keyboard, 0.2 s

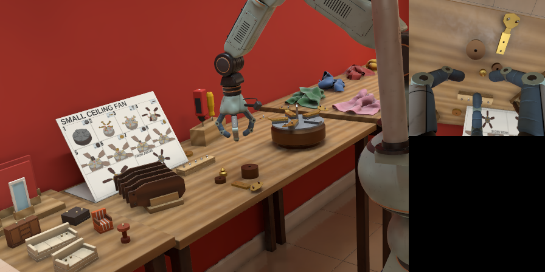R 56 483 1557, 1 100 1, -90 1 -44, 48, tips 0 -32 133, 28 16 133, -28 16 133. Base. Camera 617, -3 29 96, 99 11 0

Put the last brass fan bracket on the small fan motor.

> a5 f31 s42 q8
